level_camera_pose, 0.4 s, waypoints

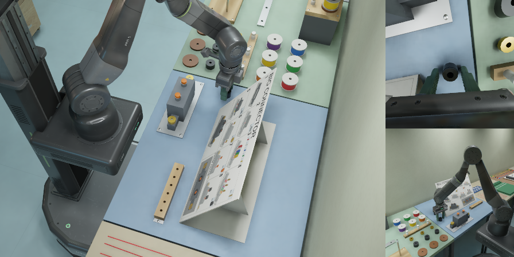R 117 1167 932, 0 100 -1, 43 0 90, 44. Base. Camera 1188, 0 83 56, 100 0 0
R529792483500600499543500590044 B500500500

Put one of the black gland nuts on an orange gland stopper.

R529792483500600500543500590004
